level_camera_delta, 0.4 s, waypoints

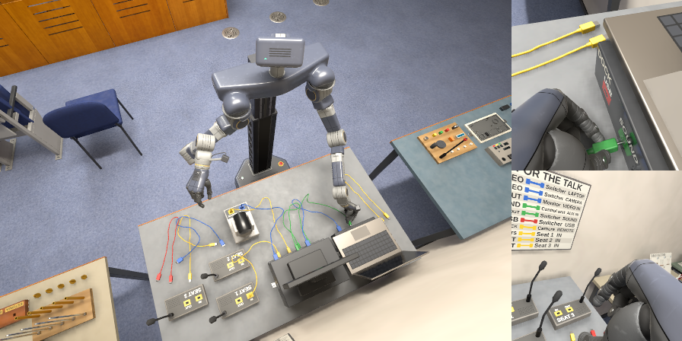R -203 1002 336, 15 89 -44, -44 -34 -83, 20, tips 15 23 124, 15 71 125, 7 43 74, -10 40 66, -21 39 60. L 526 1439 363, -6 79 -61, -87 -34 -35, 0, tips 15 -37 124, 16 -59 125, 6 -45 63, -10 -43 56, -22 -41 51. Base. Camera 1477, 0 90 43, 100 0 0

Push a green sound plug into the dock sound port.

R500500500t500501500i500500500m500500500r500500500l500500500 L501498486500500500499t504473488i506528486m500500499r500501500l500500500 B500500500
